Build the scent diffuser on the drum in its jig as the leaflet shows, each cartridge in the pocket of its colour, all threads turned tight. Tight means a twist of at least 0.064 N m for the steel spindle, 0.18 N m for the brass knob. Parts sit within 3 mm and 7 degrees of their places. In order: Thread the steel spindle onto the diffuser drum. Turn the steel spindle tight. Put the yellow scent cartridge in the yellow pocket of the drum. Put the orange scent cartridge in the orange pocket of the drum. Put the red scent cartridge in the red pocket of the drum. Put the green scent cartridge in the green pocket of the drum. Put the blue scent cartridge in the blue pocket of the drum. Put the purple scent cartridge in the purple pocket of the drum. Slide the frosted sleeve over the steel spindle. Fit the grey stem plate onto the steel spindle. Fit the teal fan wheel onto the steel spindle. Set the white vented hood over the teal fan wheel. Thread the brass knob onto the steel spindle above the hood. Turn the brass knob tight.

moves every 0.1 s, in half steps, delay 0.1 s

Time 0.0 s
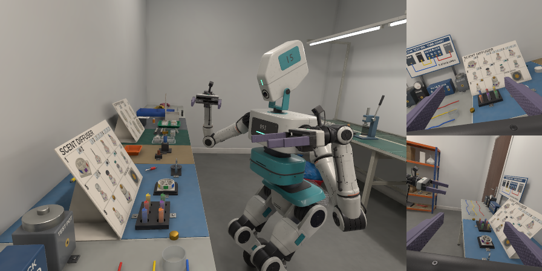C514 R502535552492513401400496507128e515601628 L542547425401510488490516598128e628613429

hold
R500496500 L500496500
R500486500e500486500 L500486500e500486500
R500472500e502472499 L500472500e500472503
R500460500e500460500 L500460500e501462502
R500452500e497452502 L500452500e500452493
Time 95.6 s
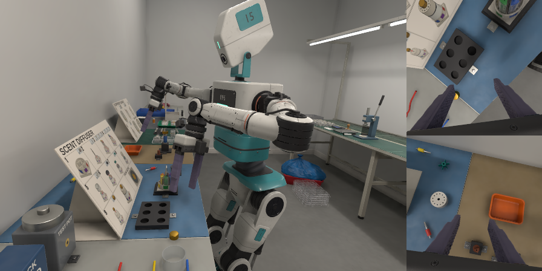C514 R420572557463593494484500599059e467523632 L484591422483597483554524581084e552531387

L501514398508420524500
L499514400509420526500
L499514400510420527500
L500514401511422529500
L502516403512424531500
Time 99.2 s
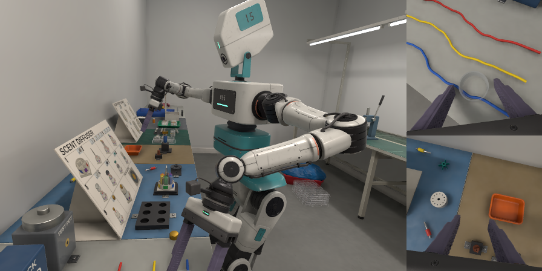C514 R420572557463593494484500599059e467523632 L491610351467588465428500570076e584530388

L500500500500500500460
L500500500500500500490
L500494500500500500490
L499472506500500500490
L496446515500504500500
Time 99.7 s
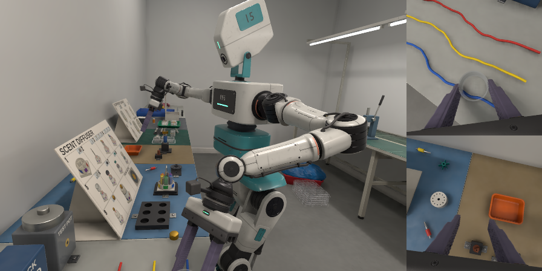C514 R420572557463593494484500599059e467523632 L491608352466587465428500570057e585530388

L489428540502510499500
L484424570502514499500
L479438594500516497500
L475460612502516499500
L472472619502516499500
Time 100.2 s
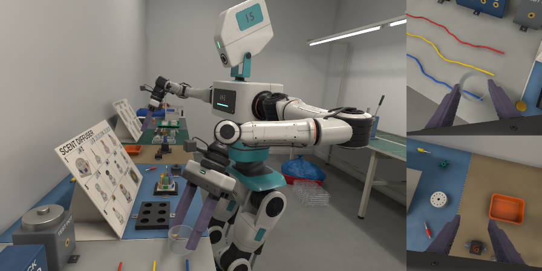C514 R420572557463593494484500599059e467523632 L486591372463588470438500578057e586527388

L473476620502516499500
L473474620502518499500e456506490
L472474619502518499500
L472474619502516499500
L473476620502516499500
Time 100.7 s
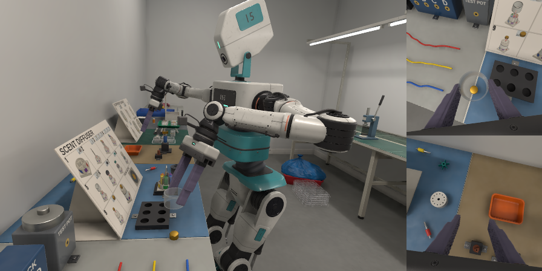C514 R420572557462593494484500599059e467523632 L479583406459588476451501587057e571530386

L473474620502516499500
L474474617503516500500
L474474617501518502500e396502516
L472474619501518502500e387496527
R500500500 L473474620500516500500e379494540
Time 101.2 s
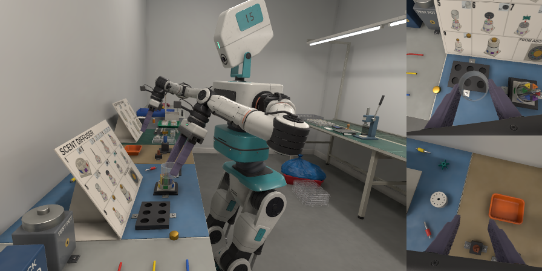C514 R420572557463593494484500599059e467523632 L472577435456588483464500593057e549533387

L475476619500516500500
L475490612500516503500
L478512600500516503500
L484540573501512502500
L491562546501508502500
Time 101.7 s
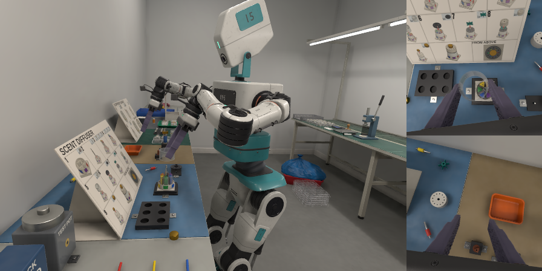C514 R420572557463593494484500599059e467523632 L465577467453588489478501598057e516534404

L496566522
L499558508501502502500
L500548503
L500536500
L500520497
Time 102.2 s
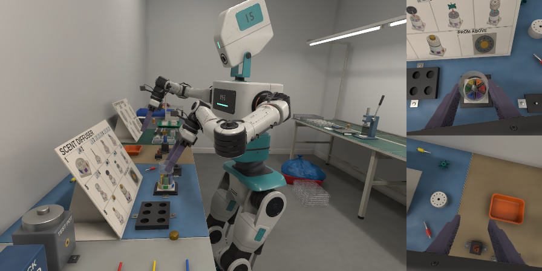C514 R420572557463593494484500599059e467523632 L464592470452587490480500598057e517543405

hold
hold
hold
L501502502
L501508502
L501522502
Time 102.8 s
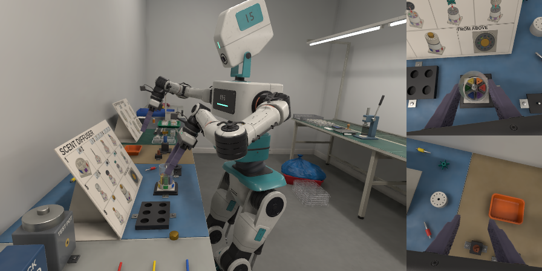C514 R420572557463593494484500599059e467523632 L464593470452587490480500598057e518543405

L500532500
L499532498
L500528500
L500522500e503504498
L500516500
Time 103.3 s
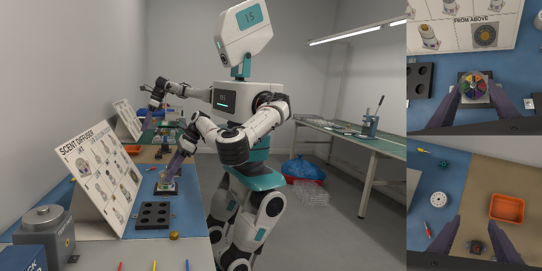C514 R420572557463593494484500599059e467523632 L464601470452587490481500598057e519547405

L500508500
hold
hold
L500500500502500499517
hold
hold
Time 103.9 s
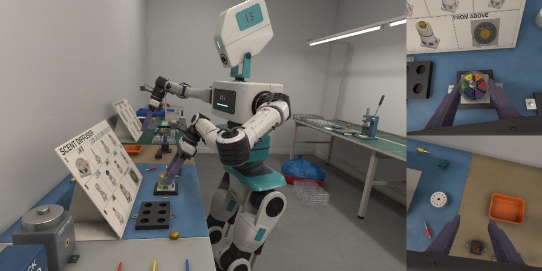C514 R420572557463593494484500599059e467523632 L464603470453588491480500598057e519547405

hold
hold
hold
L500496500
L500472500
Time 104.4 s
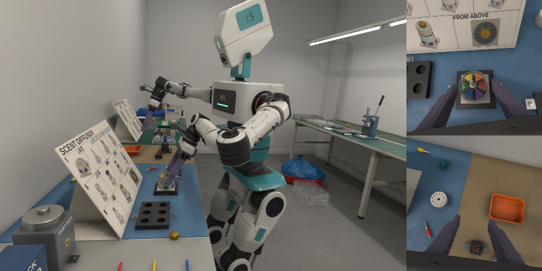C514 R420572557463593494484500599059e467523632 L464602470453588491480500598074e519547405

L501444502500502500500
L502418513499510498500
L502410530498518494468
L504442571498528494500
L508484607498534494500
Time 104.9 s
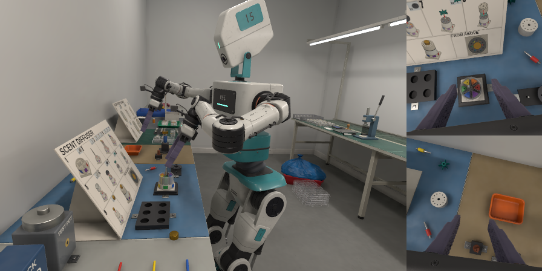C514 R420572557462593494484500599059e467523632 L465584478454589497494501600060e512538408

L508510625500534493500e434500577
L508522627501534494500e442506581
L509526626500534497500e450512585
L511532625502534499500e459516584
L508548607502530499500
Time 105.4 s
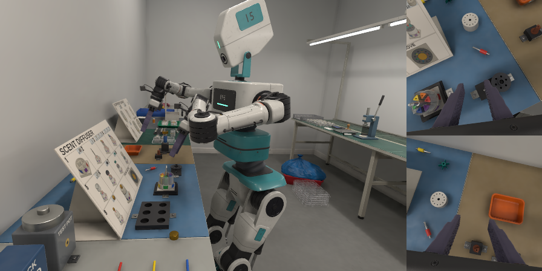C514 R420572557463593494484500599059e467523632 L467588509459591509524501597042e498539427

L506562584503526500500
L505556551503520500500
L502544523503512500500
L500526507
hold
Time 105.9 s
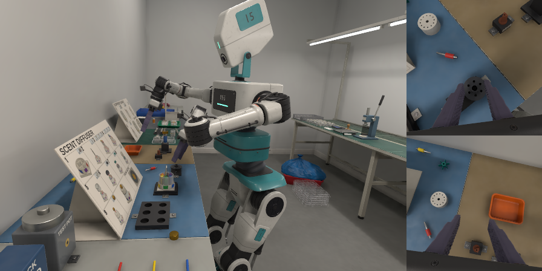C514 R420572557463593494484500599059e467523632 L469602526462591517541500591042e495546440

hold
hold
hold
hold
L497514500
L494528499
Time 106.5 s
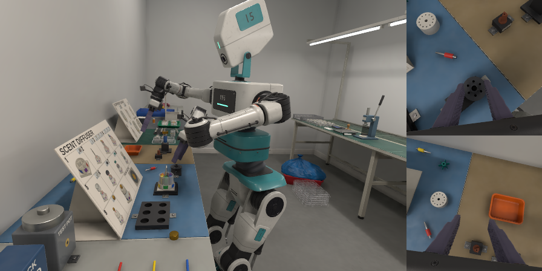C514 R420572557463593494484500599059e467523632 L468602526462591517541500591042e495546439

L494528499501500502500
L496524501501500502460
L497514502500500500460
L498504501500500500460
hold
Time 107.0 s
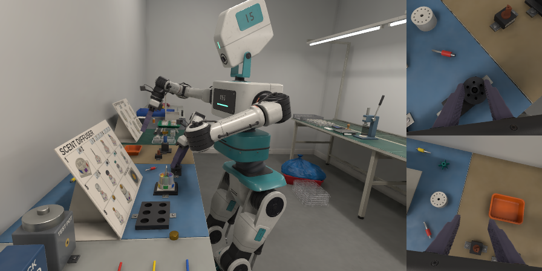C514 R420572557463593494484500599059e467523632 L467609526461591517541500591042e496549439

hold
L500500500500500500479
L500496500
L500474500
L501452494
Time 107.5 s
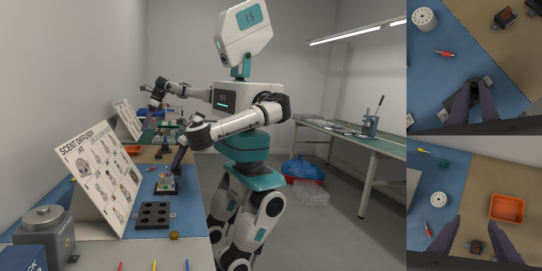C514 R420572557463593494484500599059e467523632 L467608526461591517541500591018e496549439

L499444464
L492444427
L491444408502502499500
L492444403
L490442401
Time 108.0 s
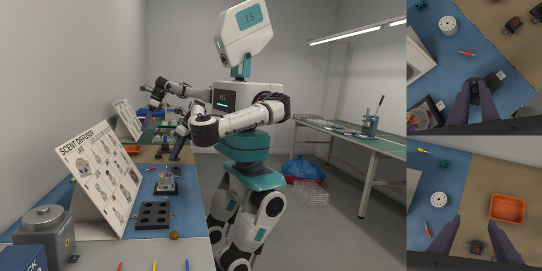C514 R420572557463593494484500599059e467523632 L466590507461590519542499591018e503539420

L492444400
L492444400
L490446401497502500500
L491458408
L492476417
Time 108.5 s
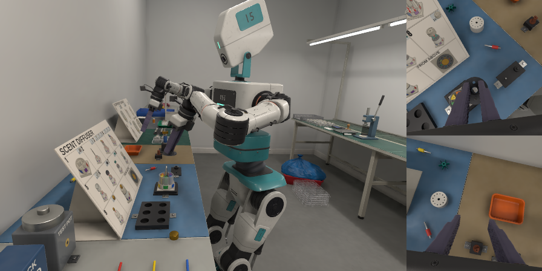C514 R420572557463593494484500599059e467523632 L464576482461590519543500590018e516533403

L495512442e547500469
L497546468
L497552485
L499542496
L502534499
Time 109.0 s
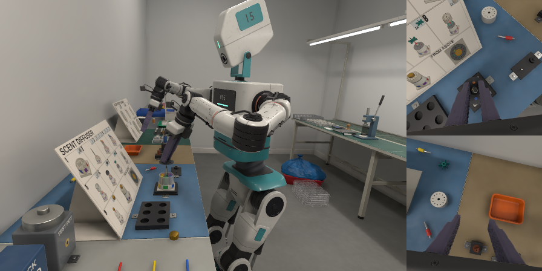C514 R420572557463593494484500599059e467523632 L463584471462591518543500590018e528535396

L500530500
L500528500
L500526500
L500514500
L500504500
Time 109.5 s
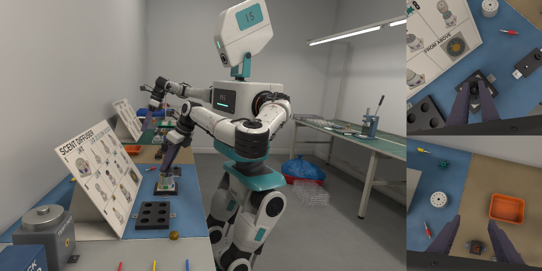C514 R420572557463593494484500599059e467523632 L463591471462591518543500590018e529539396

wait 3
L500504500
L498506501
L498506501
L500506500
L500508500
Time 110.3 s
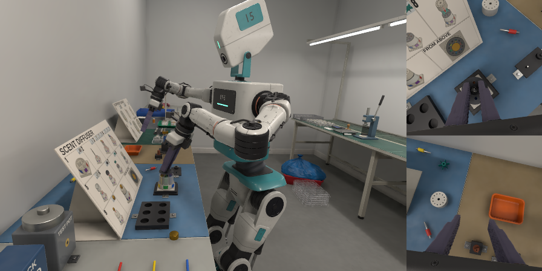C514 R420572557463593494484500599059e467523632 L463592471462591518543500590018e529540396

L500508500
L500508500
L500508500
L500510500
L500508500
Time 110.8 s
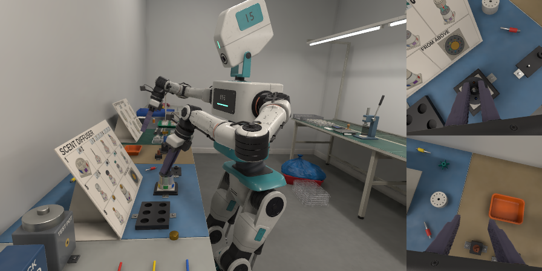C514 R420572557463593494484500599059e467523632 L463595471462591518543500590018e530541396

hold
hold
L500500500500500500514
hold
hold
hold
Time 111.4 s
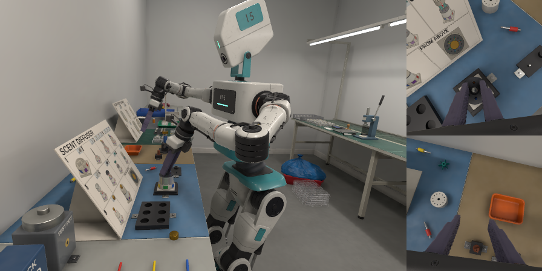C514 R420572557463593494484500599059e467523632 L463595471462591518543500590032e530541396

R498502497500500500508 L500496500
R483512483498496501500 L502474499500498500500
R464524467497490502500 L502448496500494497500
R447536450498486504500 L503422488501482494500
R432546436497482507500 L506406474500466493528e484442499
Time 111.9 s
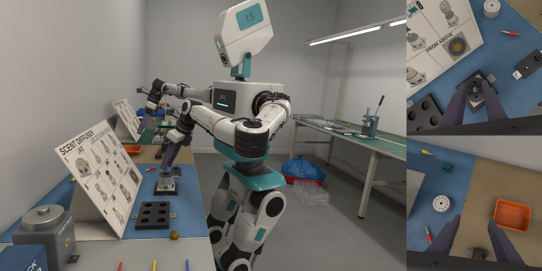C514 R415576552462592491479501598065e465523629 L463587470462591517539499592032e529538396

R426550428494482509500 L516416444500456490500
R423550427495482511500 L526436417500450490500
R424550424495480511500 L534466397499450491500
R424550424495480511500 L537490387498454494500
R422550426495482511500e468522439 L536500383498456497500
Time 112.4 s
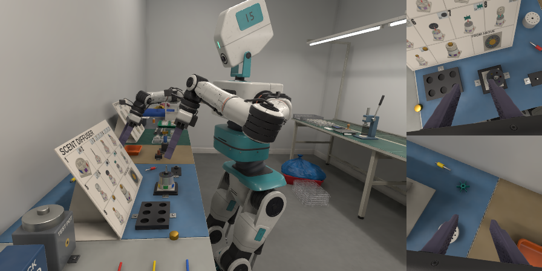C514 R392592530458588480460502592067e452531612 L470570446465594499492498600060e539527390

R422550426495482513500e472522437 L539500383498456497500
R425548430497482512500 L539500383497456500500
R434544439495484511500 L538500384497456502500
R453532455496490508500 L535502391497458502500
R471520474497496507500 L532502403497464502500
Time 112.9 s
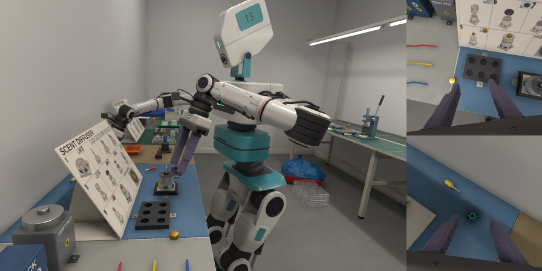C514 R375604514455584471448501585067e446537597 L480570417468594485456499590060e559526385

R486510488 L524508431497474502500
L514514458498486501500
L506510481497494500500
hold
R500500500500498500500
